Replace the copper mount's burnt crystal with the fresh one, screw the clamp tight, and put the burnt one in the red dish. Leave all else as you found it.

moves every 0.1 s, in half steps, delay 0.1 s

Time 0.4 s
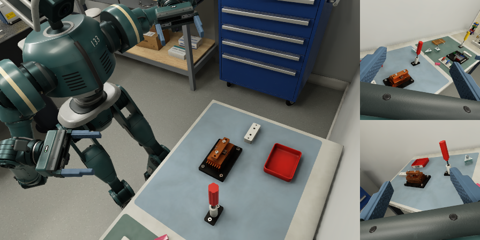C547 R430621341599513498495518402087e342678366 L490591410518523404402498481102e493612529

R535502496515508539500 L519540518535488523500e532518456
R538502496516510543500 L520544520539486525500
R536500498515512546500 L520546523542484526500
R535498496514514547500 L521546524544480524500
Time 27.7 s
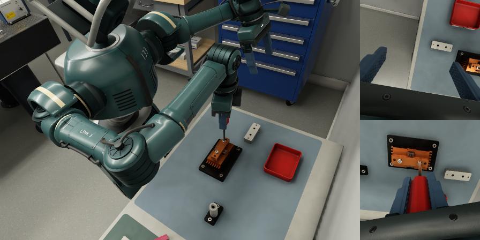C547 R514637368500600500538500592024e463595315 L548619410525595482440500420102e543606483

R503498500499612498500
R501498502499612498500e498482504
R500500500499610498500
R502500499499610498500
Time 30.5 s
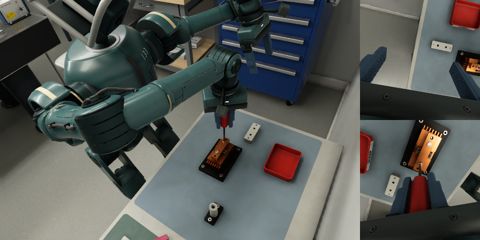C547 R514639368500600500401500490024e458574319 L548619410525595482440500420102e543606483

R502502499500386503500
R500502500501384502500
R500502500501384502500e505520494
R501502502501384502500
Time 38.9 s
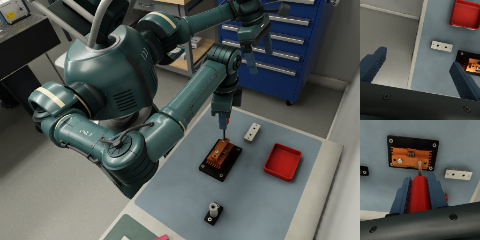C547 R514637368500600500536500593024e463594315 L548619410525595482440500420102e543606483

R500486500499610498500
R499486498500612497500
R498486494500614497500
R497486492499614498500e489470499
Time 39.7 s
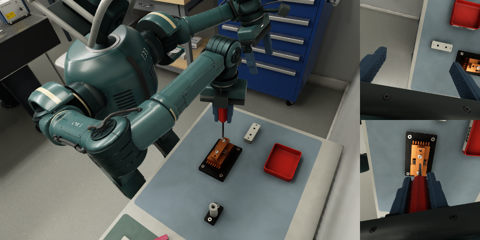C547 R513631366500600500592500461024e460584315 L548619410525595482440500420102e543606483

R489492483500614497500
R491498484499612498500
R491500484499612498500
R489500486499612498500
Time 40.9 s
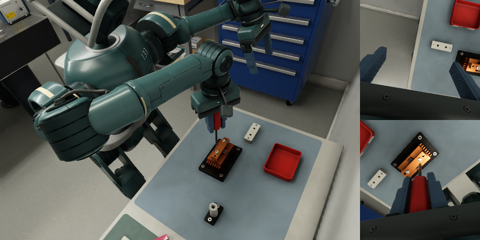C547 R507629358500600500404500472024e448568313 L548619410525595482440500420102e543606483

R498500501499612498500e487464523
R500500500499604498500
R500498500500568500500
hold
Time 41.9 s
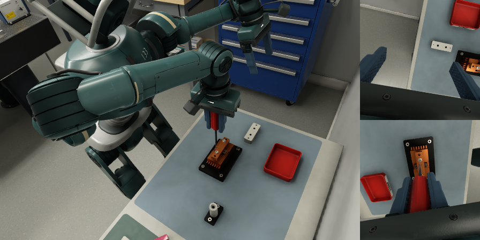C547 R507629358499600500414500551024e446561318 L548619410525595482440500420102e543606483

R501542502500498497500
R501542502
R500534500500498500500
R500522500501492502500
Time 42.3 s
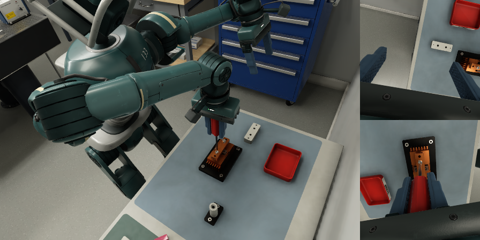C547 R507637359501600500413501550024e447563317 L548619410525595482440500420102e543606483

R502510499500462500500
R500508500500438500500
R502504499501450502500
hold
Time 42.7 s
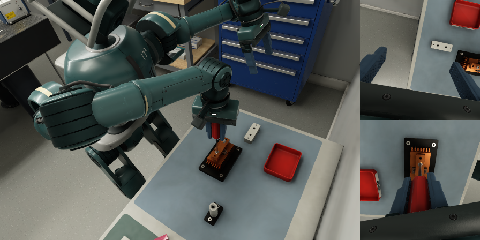C547 R507639359500600500404501528024e449566316 L548619410525595482440500420102e543606483

hold
hold
R501506502497492500500
R501506502500488500500
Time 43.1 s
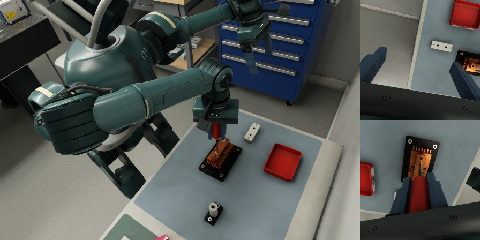C547 R507639358500600501402500521024e449567315 L548619410525595482440500420102e543606483

R500508500500486500500
R500508500500482500500
R501508502498462501500
R501508502498440501500
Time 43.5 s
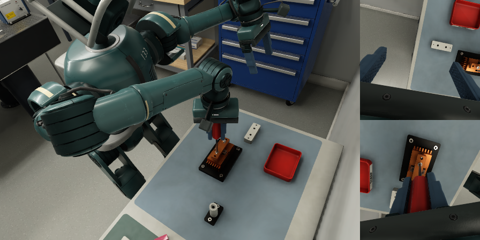C547 R507639358500600501401500512024e449568315 L548619410525595482440500420102e543606483

R501508502500430500500
R500508500500428500500
R501508502501428502500
R503508500501436502500
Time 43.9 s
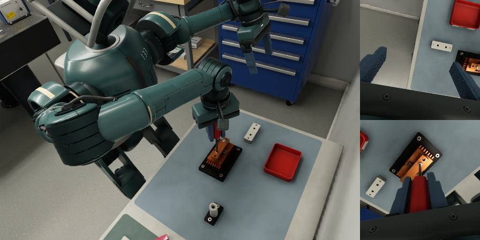C547 R507639358501600500407501464024e450571313 L548619410525595482440500420102e543606483

R503508500501460502500
R500508500500484500500
hold
hold
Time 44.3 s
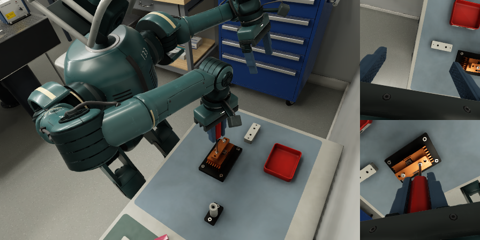C547 R507639359500600500418500442024e451574312 L548619410525595482440500420102e543606483

R502508499501454502500
R503506500501408502500
R501504502501386502500e507524490
R501504502501386502500
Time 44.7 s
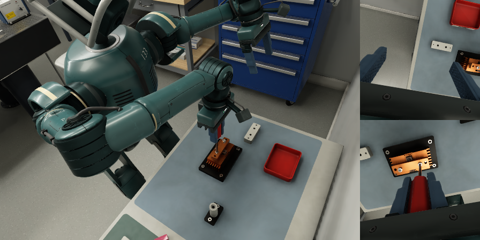C547 R507639359500600500449500414024e451576311 L548619410525595482440500420102e543606483

R501504502503388500500
R501504502503392500500
R501504502501394502500
R501504502501394502500
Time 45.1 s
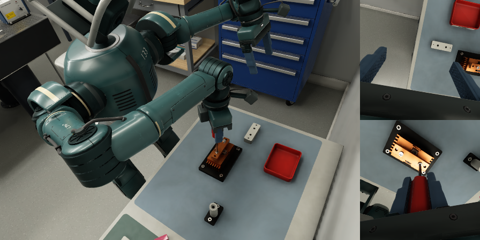C547 R507639359500600500525500403024e452581309 L548619409525595482440500420102e543606483

R500504503501394502500
R500504503503394500500e501516494
R500504503503394500500
R500504503503394500500
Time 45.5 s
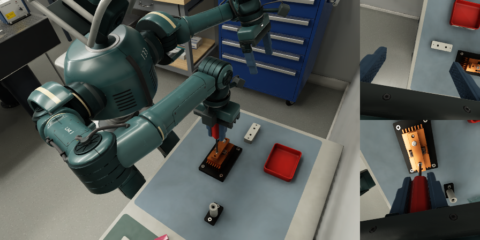C547 R507639359500600499585500448024e453585308 L548619410525595482440500420102e543606483

R500504503503394500500
R500504503503394500500
R500504503501394502500
R500502503501394502500
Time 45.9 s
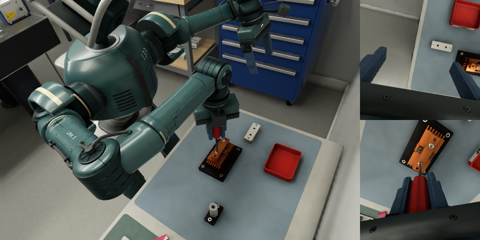C547 R507639359500600499598500521024e454589307 L548619409525595482440500420102e543606483

R500502500504394502500
R500502500504394502500
R500502500503394500500e500510497
R500502503501394502500
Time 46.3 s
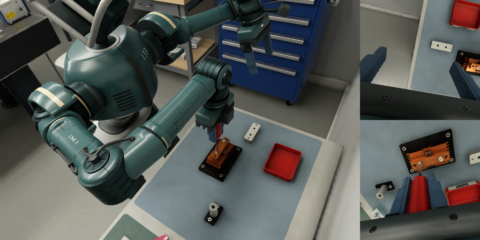C547 R507639359500600500556500583024e455593306 L548619409525595482440500420102e543606483

R501502502501394502500
R500502500501394502500
R500502500503394500500
R500502500503404500500
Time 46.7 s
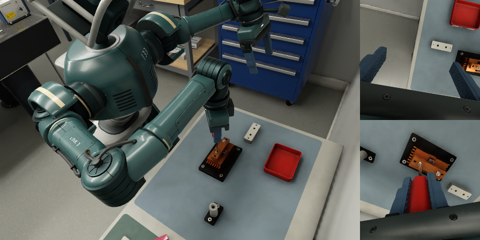C547 R507639359500600499484501599024e455595306 L548619410525595482440500420102e543606483

R501496502501452502500
R501490502501508502500
R500488503502560499500
R500494503500594497500
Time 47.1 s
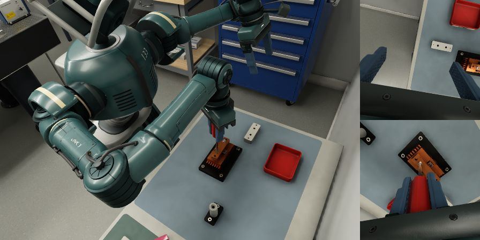C547 R507638359500600500464500593024e456596306 L548619410525595482440500420102e543606483

R498498501499608498500e496480501
R501500502500610500500
R501500502500610500500
R500500500500610500500
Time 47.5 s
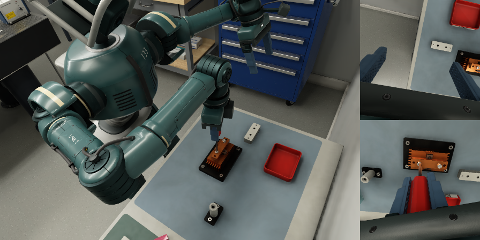C547 R507638359500600500540500592024e455592306 L548619410525595482440500420102e543606483

R500500500499612498500
R503500500500612497500e494478502
R503498500499610498500
R502498499499610498500
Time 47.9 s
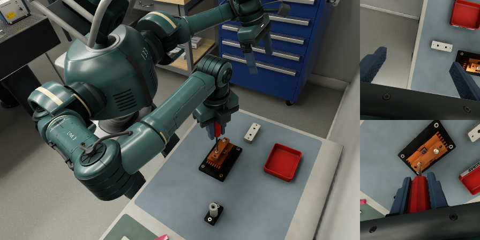C547 R507638359500600500594500534024e454589307 L548619410525595482440500420102e543606483

R500500500499610498500
R500500500500612497500
R502500499502612499500
R502500499500610500500e495476506
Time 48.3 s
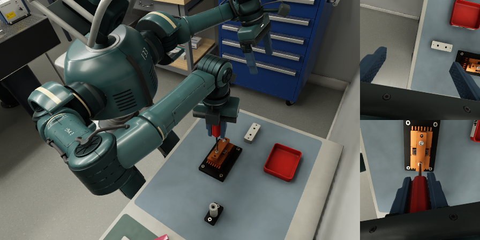C547 R507638359500600500590500456024e453585308 L548619410525595482440500420102e543606483

R502500499500612500500
R500498500499610498500
R499500498499610498500
R500500497499612498500
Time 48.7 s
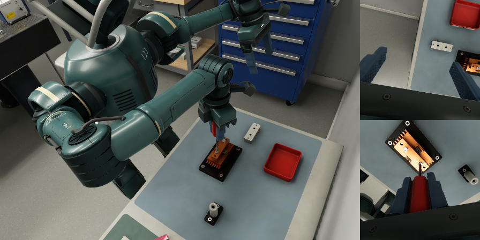C547 R508638359500600500531500405024e452581309 L548619410525595482440500420102e543606483

R499500498499612498500e493472510
R499500498499610498500
R499500498500610500500
R500500500500610500500
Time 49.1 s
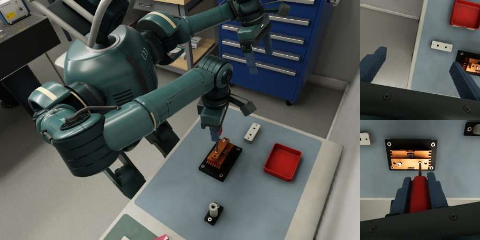C547 R507638359500600500453500412024e451575311 L548619410525595482440500420102e543606483

R499500498499610498500
R499498498499612498500e491466517
R497498500499612498500
R498500501499604498500
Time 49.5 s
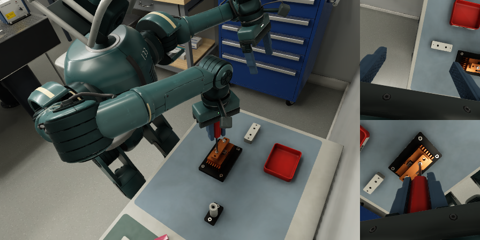C547 R507638358500600500404500474024e449570313 L548619410525595482440500420102e543606483

R500508500500566500500
R500512500
R499510498
hold
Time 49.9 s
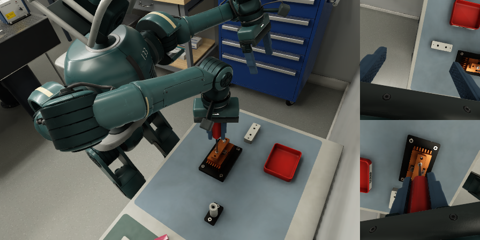C547 R507639358500600500401500513024e449566316 L548619409525595482440500420102e543606483

R500504500500500500500
hold
R500504500500492500500
R500504500500454500500
R502504499501412502500
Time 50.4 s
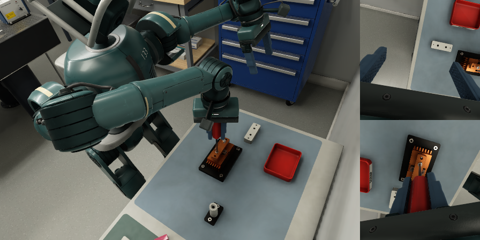C547 R507639358500600500401500511024e449566316 L548619410525595482440500420102e543606483

R503504500501390502500
R503504500501386502500
R501504502500386500500
R501504502501384502500e506526488
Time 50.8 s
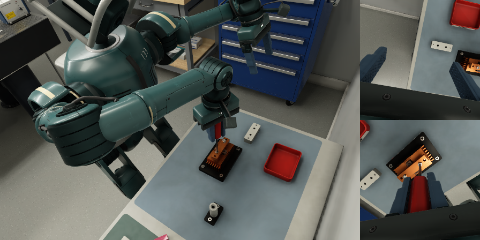C547 R507639358500600500416500445024e450572312 L548619410525595482440500420102e543606483

R501504502501384502500
R501504502501384502500
R501504502503386500500
R501504502503386500500
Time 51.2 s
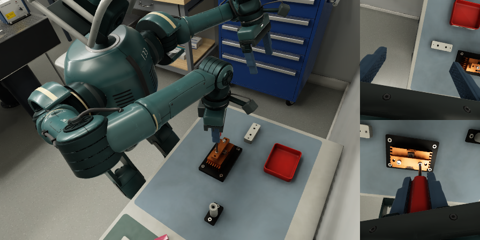C547 R507639359500600499483499401024e452577310 L548619410525595482440500420102e543606483

R501502502503386500500
R500502503501384502500
R500502503501384502500e505522494
R500502503503384500500
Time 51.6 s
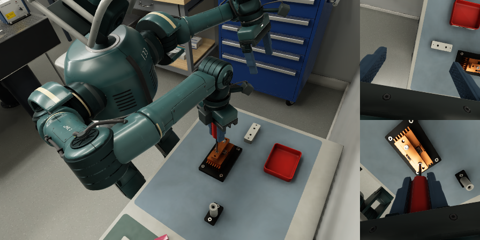C547 R507639359500600499560500420024e453583308 L548619410525595482440500420102e543606483

R500502503503386500500
R500502503503386500500
R500502503501386502500e501516494
R500502503501384502500
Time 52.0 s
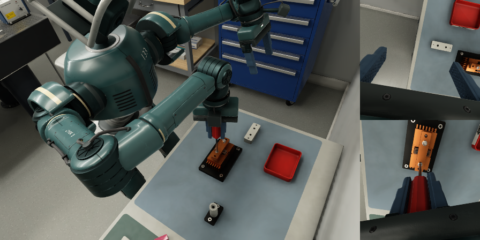C547 R507639359500600499599500490024e454587307 L548619409525595482440500420102e543606483

R500502503502384503500
R500502500504386502500
R500502500504386502500
R498502501503386500500
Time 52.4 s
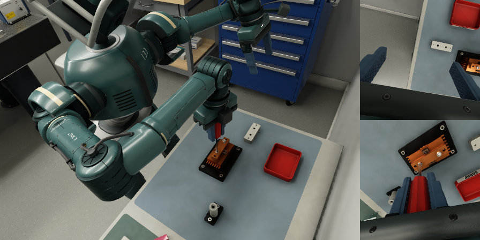C547 R507639359500600499575501566024e455591307 L548619410525595482440500420102e543606483

R500502503501386502500
R500502500501386502500e502510499
R500502500502386503500
R500500500504396502500
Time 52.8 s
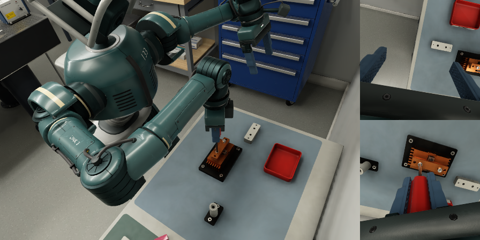C547 R507639359500600499503501600024e455594306 L548619409525595482440500420102e543606483

R501494502503448500500
R500488503502508499500
R500488503500562500500
R500494503500594500500
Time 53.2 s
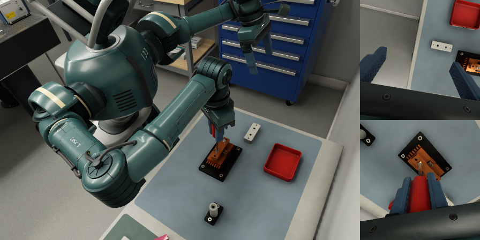C547 R507638359500600500465500594024e455595306 L548619409525595482440500420102e543606483

R500500500499608498500
R500500500499610498500
R501500502500610497500e493478500
R501500502500610497500
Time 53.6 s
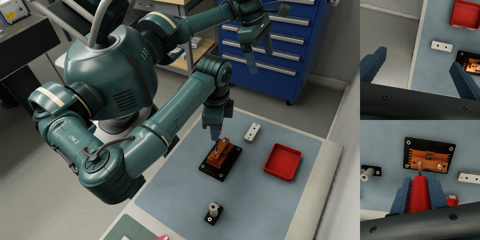C547 R507638359500600500536500593024e455592307 L548619409525595482440500420102e543606483

R502500499500612500500
R502500499500612500500
R503500500499612498500
R501500502499610498500
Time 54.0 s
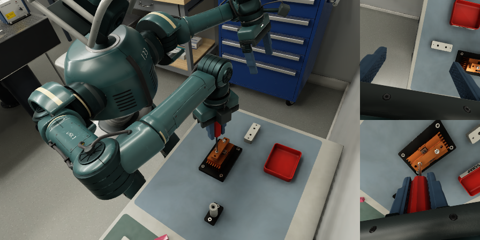C547 R507638359500600500593500538024e454588307 L548619410525595482440500420102e543606483

R500500500500610497500
R502498499500612497500e494474505
R502498499500610500500
R500500500500610500500
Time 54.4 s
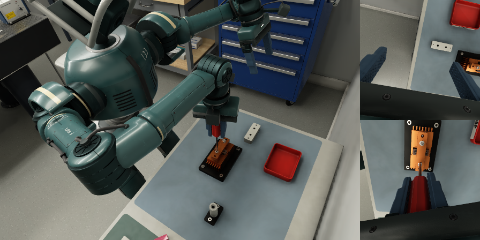C547 R507638359501600500591500459024e453584308 L548619409525595482440500420102e543606483

R500502500499612498500
R500500497499612498500
R500498497499610498500e492472509
R499498498499610498500
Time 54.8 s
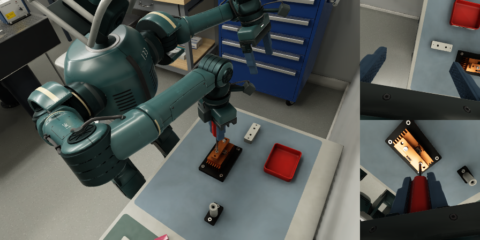C547 R508638359500600500534500406024e452580309 L548619410525595482440500420102e543606483

R499500498499612498500
R499500498500610500500
R500500500502612499500
R500500500499610498500e491468514
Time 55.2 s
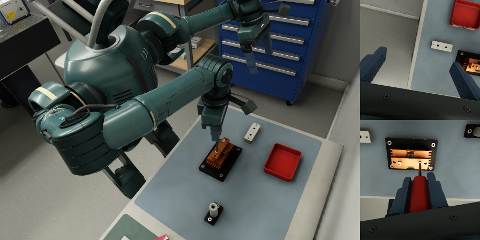C547 R507638359500600500456500410024e451574311 L548619410525595482440500420102e543606483

R499500498499610498500
R499498498499610498500
R497500500499612498500
R497500500500604500500
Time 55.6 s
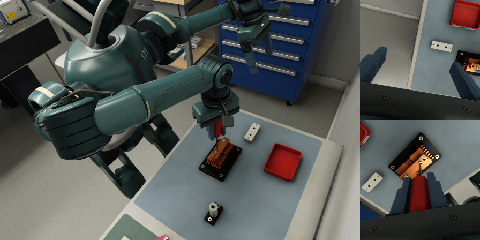C547 R507638358500600500405500470024e449568314 L548619410525595482440500420102e543606483

R500506500500566500500
R500512500500526500500
R500510500
hold
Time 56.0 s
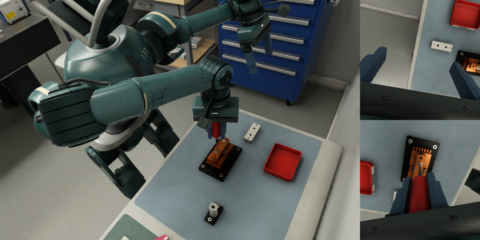C547 R507639359500600500402500519024e448565317 L548619410525595482440500420102e543606483

hold
R500502500500454500500
R500502500501408502500
R502502499501386502500e507528482
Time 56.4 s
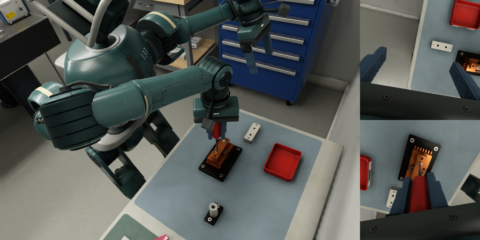C547 R507639359500600500400500498024e449566316 L548619410525595482440500420102e543606483

R503502500501384502500
R501502502501386502500
R501502502501386502500
R501502502501384502500
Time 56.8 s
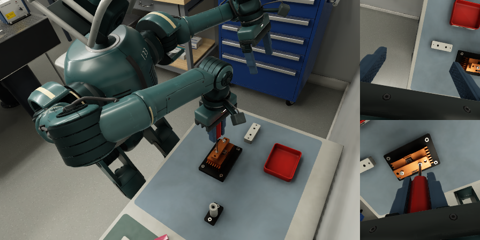C547 R507639359500600500433500426024e450572313 L548619410525595482440500420102e543606483

R501502502501384502500
R501502502501384502500
R501502502503384500500e506524491
R501502502503384500500
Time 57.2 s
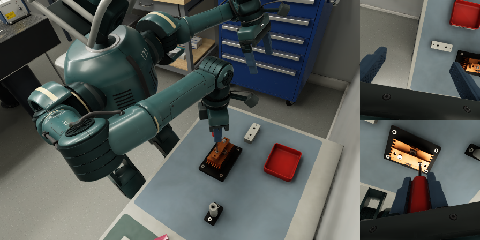C547 R508639359500600499510500400024e452578310 L548619410525595482440500420102e543606483

R500502503503384500500
R500502503501384502500
R500502503501386502500
R500502503503386500500
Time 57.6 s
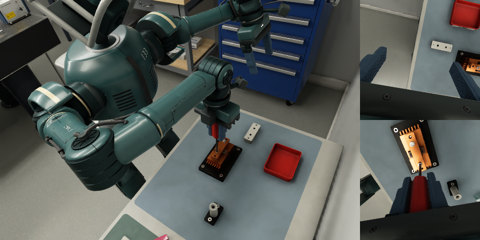C547 R507639359500600499580500440024e453583308 L548619410525595482440500420102e543606483

R500502503503384500500e502520493
R500502503503384500500
R500502503501384502500
R500502503501384502500
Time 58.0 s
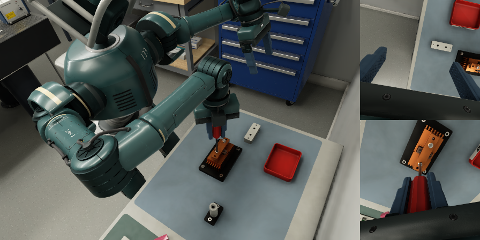C547 R507639359500600499598500518024e454587307 L548619409525595482440500420102e543606483

R500502503503384500500
R500502500504384502500
R500502500504384502500e503516498
R500502500501384502500
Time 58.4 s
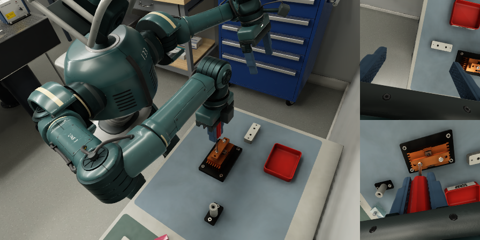C547 R507639359500600499554500584024e455591307 L548619409525595482440500420102e543606483

R500502503501386502500
R501502502501384502500
R501500502501394502500
R501494502503446500500
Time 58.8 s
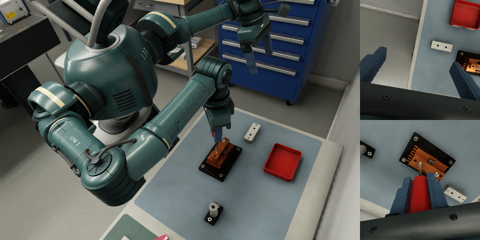C547 R507639359500600499475501597024e455594306 L548619410525595482440500420102e543606483

R500488503503506500500
R500488503502560499500
R500494503500594497500e497482502
R500500500499610498500
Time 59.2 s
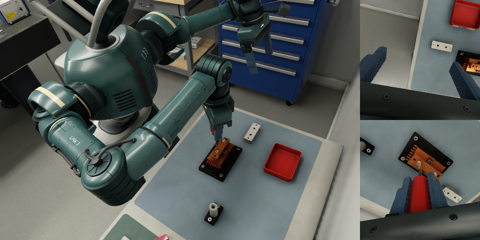C547 R507637359500600500488500599024e455594306 L548619410525595482440500420102e543606483

R500500500500610500500
R501498502500610500500
R503500500499610498500e494478502
R503500500500612497500
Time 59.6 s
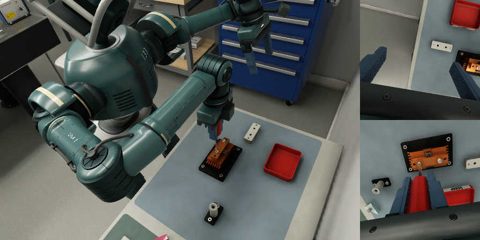C547 R507637359500600500563500578024e455591307 L548619410525595482440500420102e543606483

R500500500500612497500
R500500500499610498500
R500500500500610500500
R503498500500612500500e495474506
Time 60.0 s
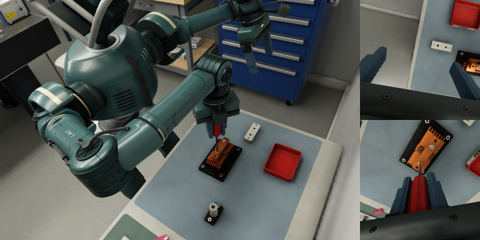C547 R507637359500600500600500508024e454587307 L548619409525595482440500420102e543606483

R502500499499612498500
R502500499499610498500
R500500500499610498500
R502498499499612498500
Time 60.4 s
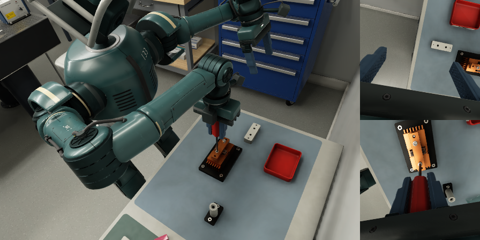C547 R508637359500600500575500433024e453582309 L548619410525595482440500420102e543606483

R500500497499612498500
R499500498500610497500e490472507
R499500498500610497500
R499498498500612500500
